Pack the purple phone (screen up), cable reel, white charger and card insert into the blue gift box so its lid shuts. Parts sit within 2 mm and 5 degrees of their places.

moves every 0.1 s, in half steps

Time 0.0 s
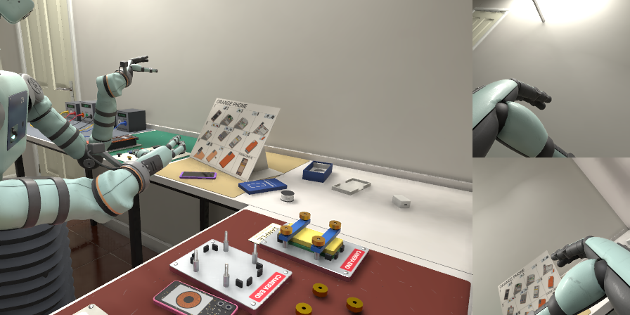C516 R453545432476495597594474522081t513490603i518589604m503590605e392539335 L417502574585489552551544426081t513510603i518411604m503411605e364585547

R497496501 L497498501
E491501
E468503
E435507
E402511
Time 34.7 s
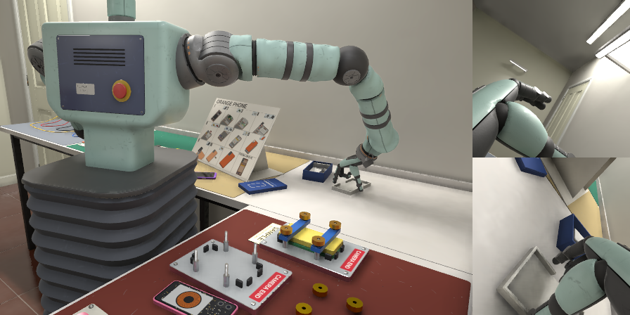C516 R590592507512598513432499573056t513493604i512586605m505536562e562499453 L384476601509489599590544497081t513510603i518411604m503411605e369555537

R498504499
hold
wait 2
Rt500505500i500494500
hold
Rt500505500i500494500
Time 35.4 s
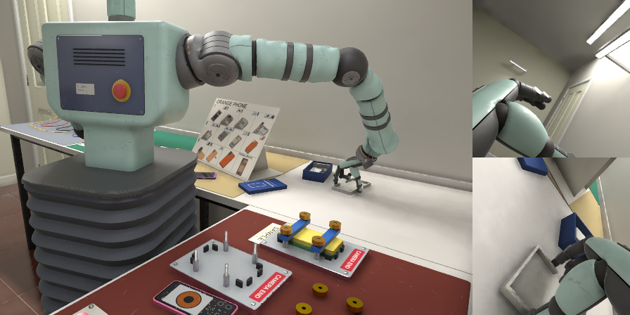C516 R590593507512598512432499573048t513497605i513580605m505536562e562499453 L384476601509489599590544497081t513510603i518411604m503411605e369555537

Rt500504500i500494500
Rt500505500i500493500
Rt500505500
Rt500505501i500495501
Rt500510501i501490501m500500498
Rt500515501i501485501m500500497
hold
R498494499t501515500i501486500m500500497
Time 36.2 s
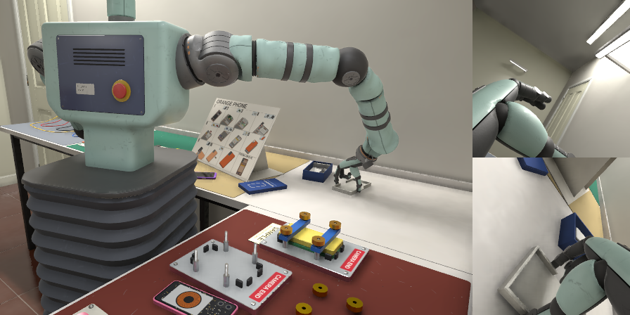C516 R590593507512598513432499573044t513500605i513576606m505536560e562499453 L384476601509489599590544497081t513510603i518411604m503411605e369555537

R498490499m500500497
R496478498
R496464498
R498466499m500500497
R498480499
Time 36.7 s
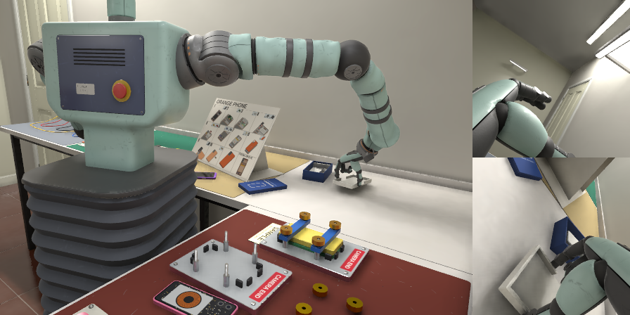C516 R590588507512598512432499573043t513500604i513576606m505537556e562495451 L384475601509489599590544497081t513510603i518411604m503411605e369555537

hold
hold
Rm500501498
hold
R496494500
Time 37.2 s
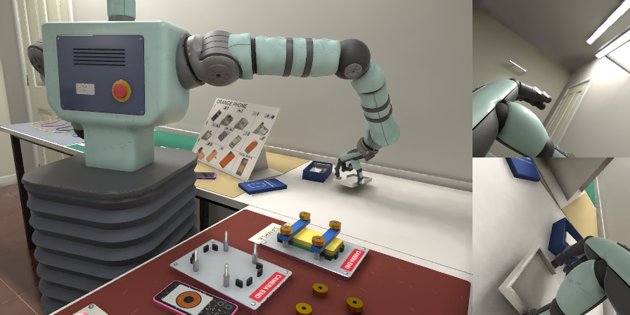C516 R590587507512598512432499573044t513500604i513576606m505537553e562495451 L384476601509489599590544497081t513510603i518411604m503411605e369555537

R494478503500496500500
R490464510501490498500
R477458533502484496500
R463462555502480496500
R456476567500478496500
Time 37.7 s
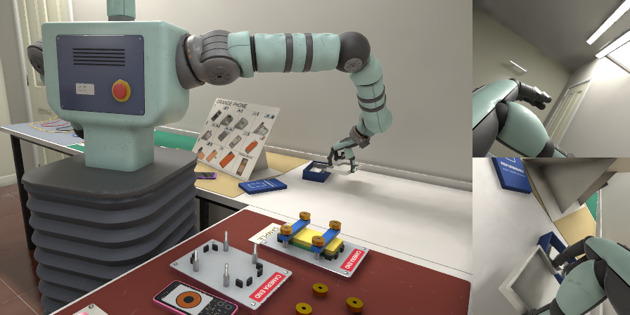C516 R584579516513598515423500564044t513500604i513576606m505538553e562491452 L384475601509489599590544497081t513510603i518411604m503411605e369555537

R454488571499480497500
R453496573501482498500
R453500570504482497500
R457502561502484496500
R464504553501488498500
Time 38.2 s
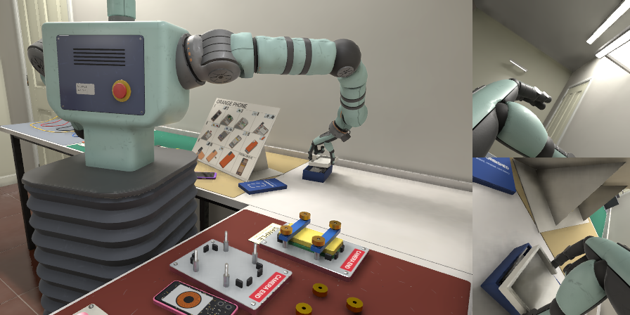C516 R574580534513598517414502551044t513500604i513576606m505538553e561494464 L384476601509489599590544497081t513510603i518411604m503411605e369555537

R472504539501490498500
R481504526501492498500
R489502512
hold
hold
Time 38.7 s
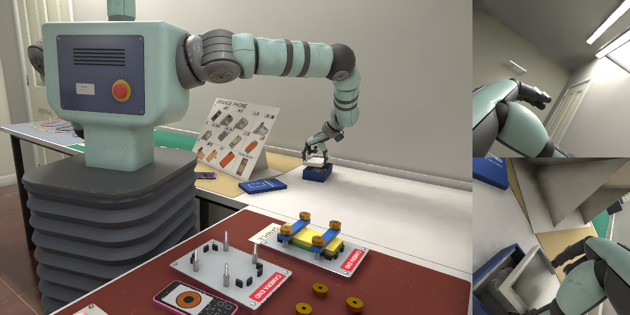C516 R569581540512598518411503546044t513500604i513576606m505538553e560497470 L384476601509489599590544497081t513510603i518411604m503411605e369555537

hold
R500498491
R501502482499500497500
R503504479
R503506479499500497500
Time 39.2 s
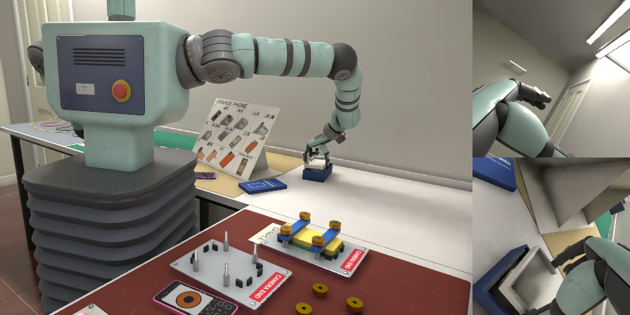C516 R570583537513597518411504546044t513500604i513576606m505538553e561496468 L384476601509489599590544497081t513510603i518411604m503411605e369555537

R501506487
R498506495
R496502503
R497500505
R495500504
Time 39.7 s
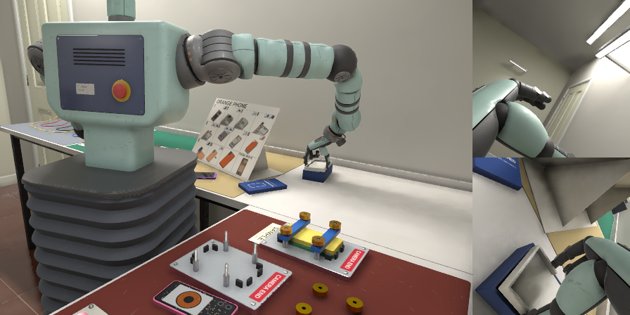C516 R570585536514597518411504546044t513500604i513576606m505538553e561497468 L384476601509489599590544497081t513510603i518411604m503411605e369555537

R495500502503500499500
R496498498505500503500
R499498497505500507500
R499500497505500507500
R499500497504500505500
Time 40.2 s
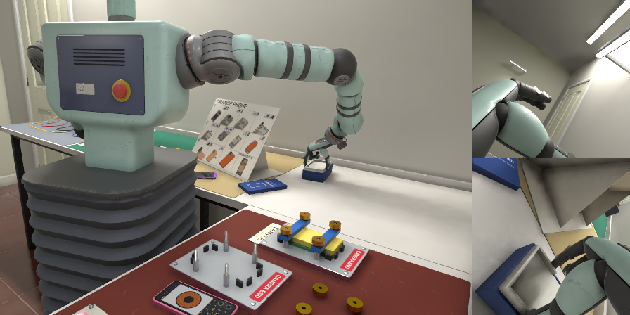C516 R570585537510597522411499546044t513500604i513576606m505538553e561499467 L384476601509489599590544497081t513510603i518411604m503411605e369555537

R499500497
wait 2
Rt500507501i500493500
R497498496t501500500i500500501
Rt500499500i500501500
R499496497t500498500i500501500
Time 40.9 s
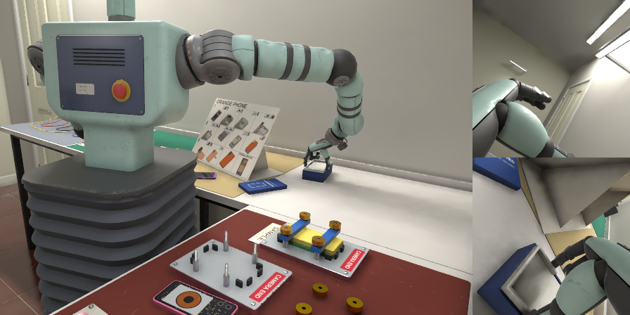C516 R570586536509597522411498546046t513499604i513578606m505538553e561500467 L384476601509489599590544497081t513510603i518411604m503411605e369555537

Rt500498500i500502500
Rt501497500
Rt501492499i501509499m500499504
Rt500492499i500510498m500499506
Rm500498506
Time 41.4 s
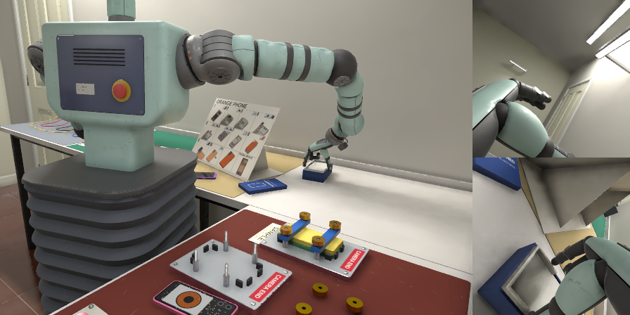C516 R571586536509597522411498546057t513492604i513586605m505537556e561500467 L384476601509489599590544497081t513510603i518411604m503411605e369555537

Rm500500505
Rm500500504
Rm500501503
R496490498
R496482498
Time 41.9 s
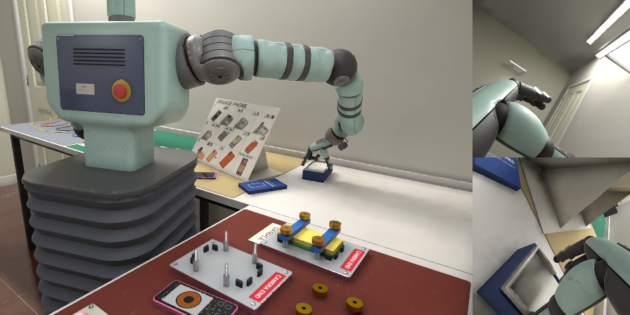C516 R570585536509597522411498546061t513489603i513589604m505537562e561499467 L384476601509489599590544497081t513510603i518411604m503411605e369555537

R498468499m500500501
R496456498
R484456484498490499500
R469462465498478499500
R456464451496468498500
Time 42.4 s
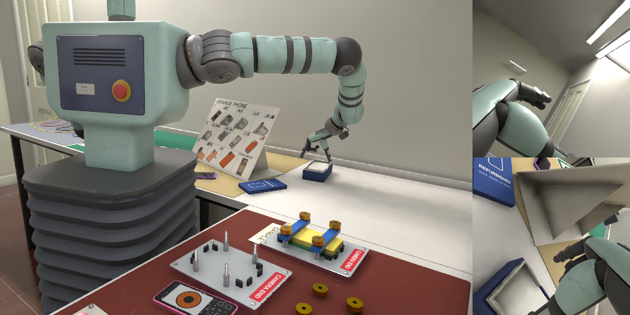C516 R567576533508597522408499539061t513489603i513589604m505537562e561492462 L384476601509489599590544497081t513510603i518411604m503411605e369555537

R448464444495464497500
R441464445495462497500
R437470445496462500500
R433476447496460500500
R429480450495460497500
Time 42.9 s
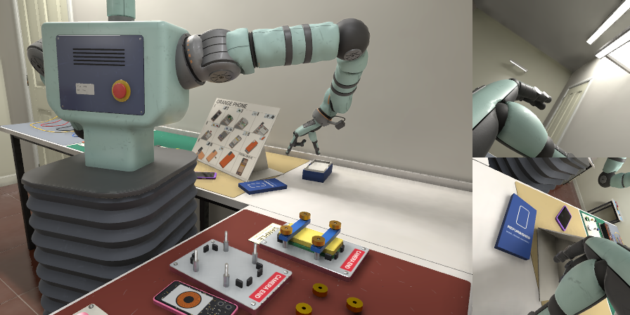C516 R552568518504598521400503505061t513489603i513589604m505537562e561483452 L384476601509489599590544497081t513510603i518411604m503411605e369555537

R422486455495462497500
R415492456494462499500
R410500460494462499500e499492506
R406506464495460497500
R400510470495460497500
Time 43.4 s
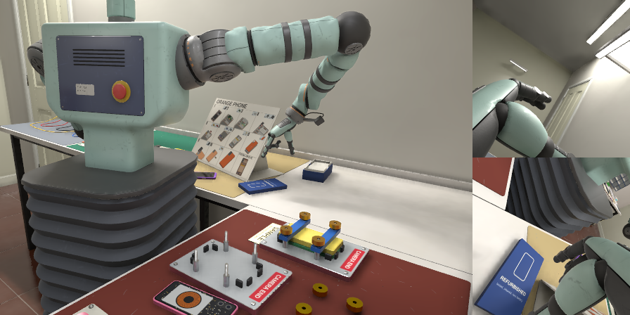C516 R529568507500599517405506469061t513489603i513589604m505537562e560481451 L384476601509489599590544497081t513510603i518411604m503411605e369555537

R398514474494462499500
R398516478494462499500
R402516483496462498500
R406514492496462498500e490524593
R412514502495462497500
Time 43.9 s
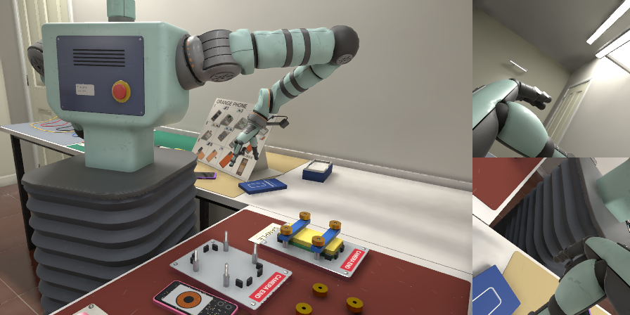C516 R502573502498599512423506437061t513489603i513589604m505537562e560487470 L384476601509489599590544497081t513510603i518411604m503411605e369555537

R421514511495462497500
R427512521496464498500
R434510530496464498500
R439510537496462498500
R444512544496462498500
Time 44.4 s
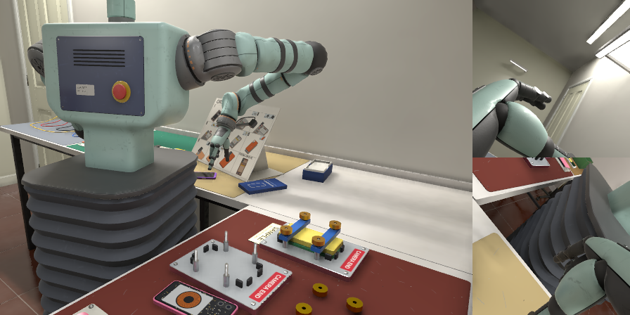C516 R483577509497600506450504413061t513489603i513589604m505537562e548495499 L384476601509489599590544497081t513510603i518411604m503411605e369555537

R445510550496464498500
R450510554496464498500
R455510557496462498500
R459508555496464498500
R465506551499470497500
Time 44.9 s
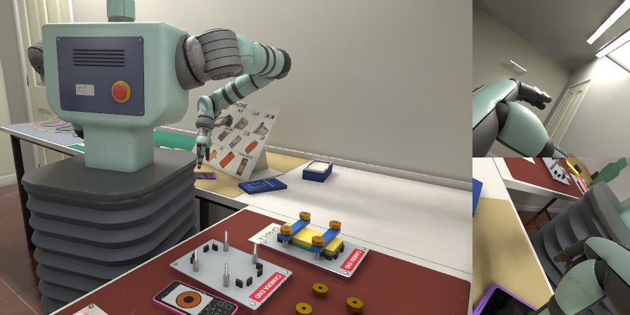C516 R470580524498600500484500401061t513489603i513589604m505537562e526498519 L384476601509489599590544497081t513510603i518411604m503411605e369555537

R472506542499476497500
R481504531498482499500
R491500516500490500500
R498498504
hold
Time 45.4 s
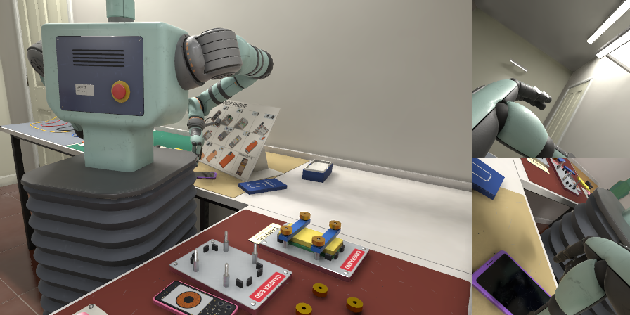C516 R465582531499600499498499400061t513489603i513589604m505537562e515499525 L384476601509489599590544497081t513510603i518411604m503411605e369555537

hold
hold
hold
R501498498
R504498497
hold
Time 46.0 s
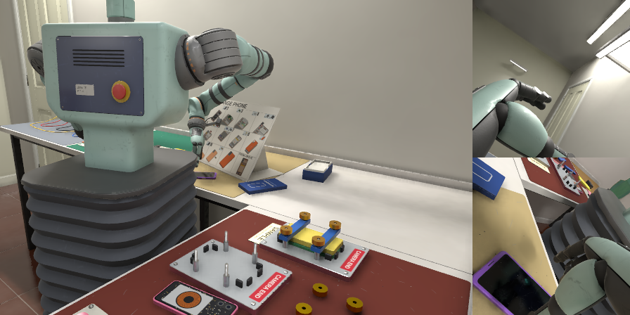C516 R466582531499600499498499400061t513489603i513589604m505537562e515499524 L384476601509489599590544497081t513510603i518411604m503411605e369555537

hold
R501498498
hold
R499504497t500504501i500493501
R499520497t500505501
R501534498t500504501i500494501
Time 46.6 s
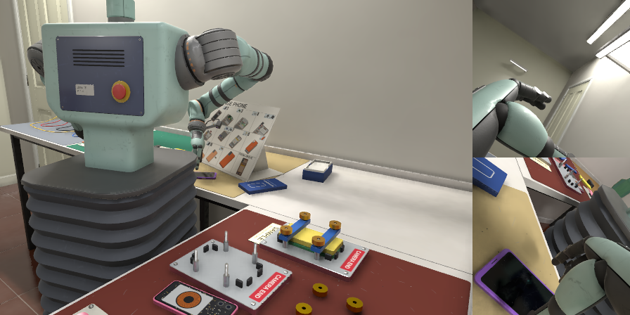C516 R466585531499600499498499400054t513493604i513583605m505537562e515500524 L384476601509489599590544497081t513510603i518411604m503411605e369555537

R500538496t500504501i500497501
R500534496t500504500i500499500
R501526498503500499500t500503500
R501518498
R501510498
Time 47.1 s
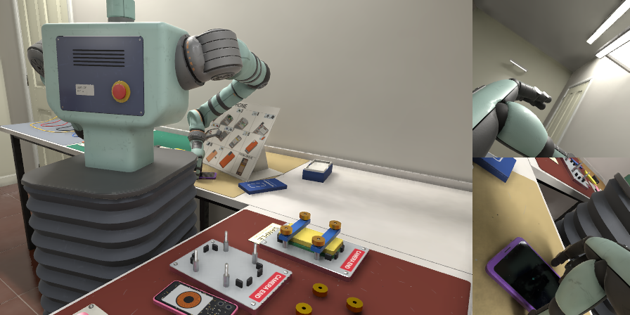C516 R466593531499600500498500400049t513497604i513581605m505537562e513507524 L384476601509489599590544497081t513510603i518411604m503411605e369555537

R499504497
hold
hold
Rt500502500i500497500
Rt500506500i500493500
hold
Rt500507501i500492501
R501500498t500507501i500492501
Ri500492501
Rt500505500
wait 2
Rt500504500
Rt500505500
Ri500499500
Rt500505500
Rt500505500
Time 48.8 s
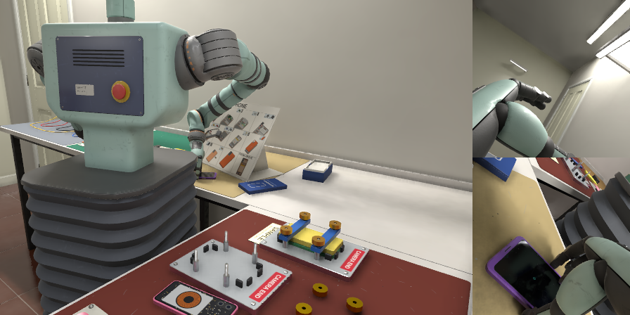C516 R466593531499600500498500400040t513504604i513577605m505537562e513507524 L384476601509489599590544497081t513510603i518411604m503411605e369555537

Rt500505500
Rt500505500
Rt500505500
Rt500505500
Rt500501500
Rt500508501i500491501m500500499
Rt501516500i501483500m500500497
Rt501523498i502476499
Rm500500497
R501500498m500500497
R501494498
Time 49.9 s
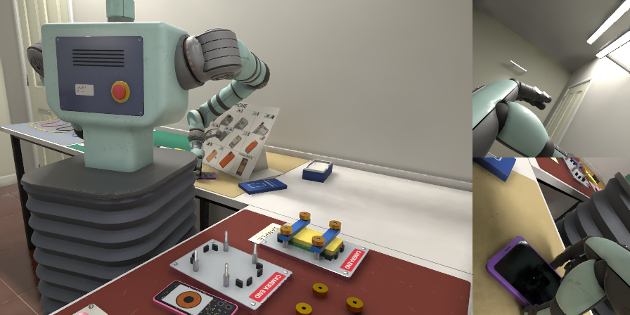C516 R466593531499600500498500400036t513507605i513574606m505537559e513507524 L384476601509489599590544497081t513510603i518411604m503411605e369555537

R501482498m500500497
R502470496
R509462475500508500500
R522456448500520500500m500500498
R537454429500530500500
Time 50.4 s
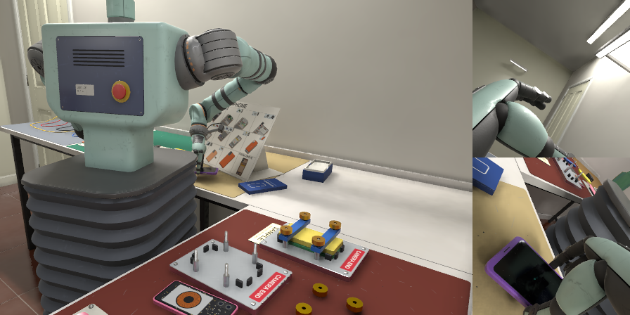C516 R467587528500600500493500400035t513507605i513574606m505537556e520502522 L384476601509489599590544497081t513510603i518411604m503411605e369555537

R549452419500536500500
R556452419500538500500i501479498m500501498
R561452422500540500500
R567454427498540499500
R573458433498538499500
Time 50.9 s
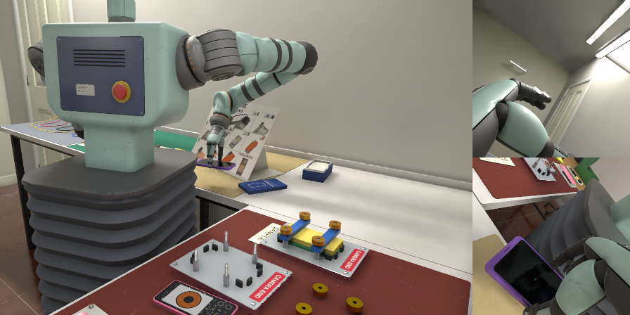C516 R484574506500600502456502410036t513507605i513574606m505538553e547493500 L384476601509489599590544497081t513510603i518411604m503411605e369555537

R580462441498538499500
R588466452499538497500
R595470463499538497500e537454370
R600474472500540500500e520462376
R602478485501540498500t503520497e509470393
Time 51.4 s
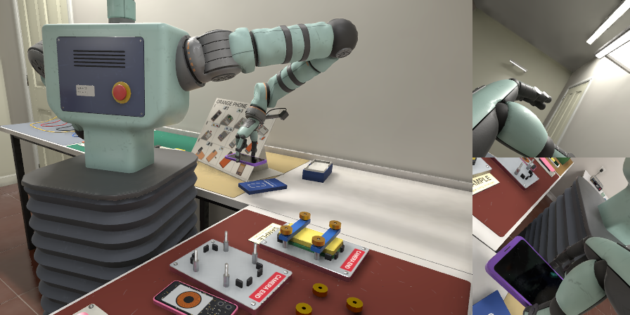C516 R506567495501600502430502429036t513507605i513574606m505538553e560481464 L384476601509489599590544497081t513510603i518411604m503411605e369555537

R606480494499538497500e501478411
R604486507499538497500e497488439
R600492518501538498500e497496464
R596496530501538498500
R589502537499538497500
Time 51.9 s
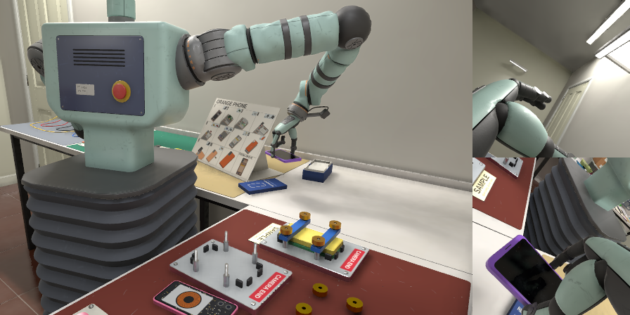C516 R536564497502600502407502462036t515507605i513574606m505538553e560478449 L384475601509489599590544497081t513510603i518411604m503411605e369555537

R580506549502538496500
R573510558502540496500t500520498i501479498
R566514566502540496500
R564518571502538496500
R559522576502538496500
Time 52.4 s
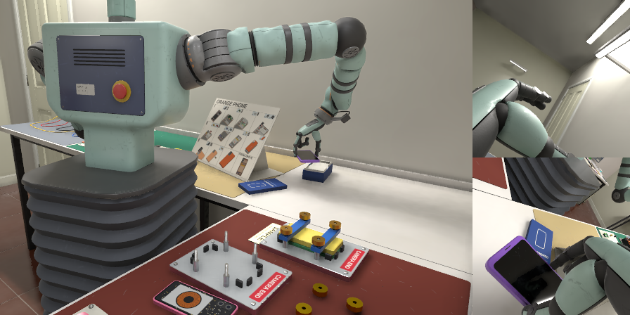C516 R557569514504600501400504498036t514507605i513574606m505538553e561484459 L384476601509489599590544497081t513510603i518411604m503411605e369555537

R553524582502538496500
R550526584504540497500e492540573
R546526587504540497500e487548577
R538524580502534496500t499521497
R530522571502530496500
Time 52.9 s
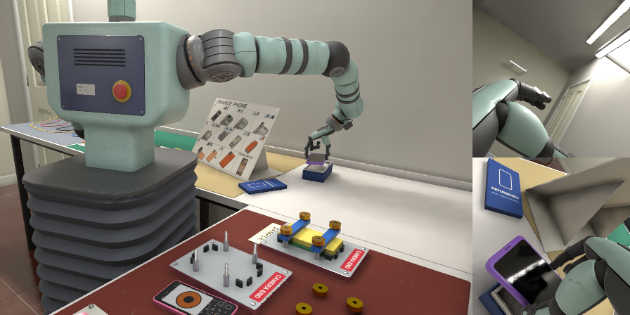C516 R571577536505600500406504533036t514507605i513574606m505538553e558496478 L384476601509489599590544497081t513510603i518411604m503411605e369555537

R522516555502524496500
R514510542504518497500
R505504523503510499500
R501498507501504498500
hold
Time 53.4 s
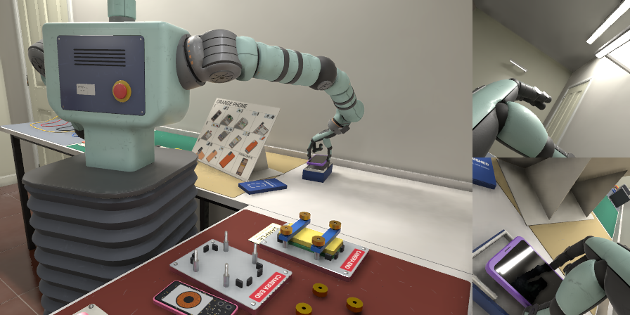C516 R575581546505600500411504546036t513507605i513574606m505538553e554504487 L384476601509489599590544497081t513510603i518411604m503411605e369555537

hold
hold
hold
R496494500
R494492499
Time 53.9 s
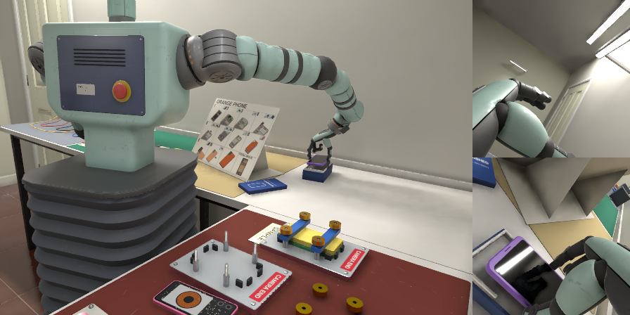C516 R575581546506600500411505546036t513507605i513574606m505538553e554504487 L384476601509489599590544497081t513510603i518411604m503411605e369555537

hold
hold
hold
R496500486499500497500
R496506477
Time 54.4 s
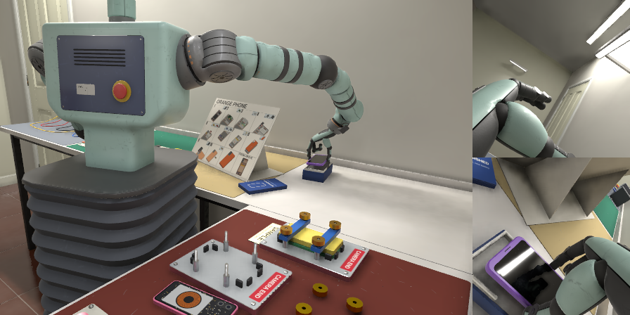C516 R575581545507600500412506546036t513507605i513574606m505538553e555503485 L384476601509489599590544497081t513510603i518411604m503411605e369555537

R498506483499500497500
R498504492
R492502493
R490498492
R490496497
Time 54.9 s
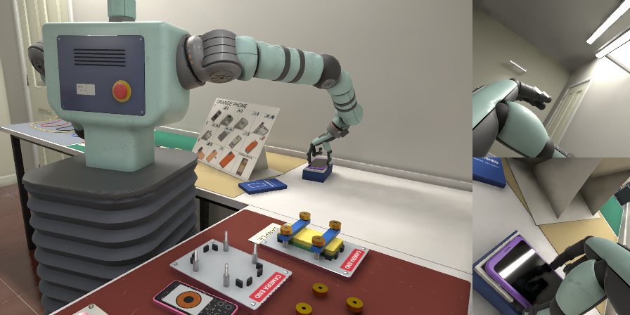C516 R574584542508600500412507546036t513507605i513574606m505538553e556502483 L384476601509489599590544497081t513510603i518411604m503411605e369555537

R491496500499500502500
R496498500501500507500
R496498498504500509500t502521497
R498500499502500508500
R501500498501500507500
